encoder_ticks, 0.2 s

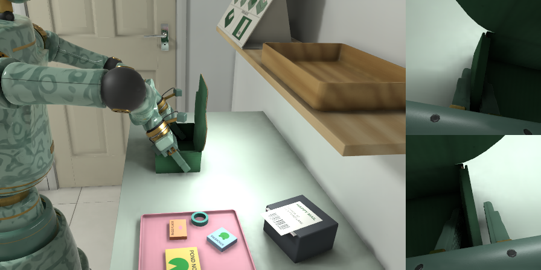R joints 106 26 -122 110 73 -90 129, 552 -159 826, 56 -23 -80, -12 -97 19, 31. L joints 74 23 -81 100 58 -94 99, 581 54 825, 59 -7 -80, -12 -99 0, 9. Torso joints 253. Base. Camera 373 -1041 1366, 23 87 -43, 97 -24 3
3255,2343,657,3294,2884,1026,3511,31,2888,2315,1121,3191,2711,984,3173,9,253,0,0,2048

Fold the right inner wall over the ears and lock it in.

3250,2339,651,3296,2862,1012,3534,31,2888,2315,1121,3189,2710,986,3171,0,252,0,0,2048
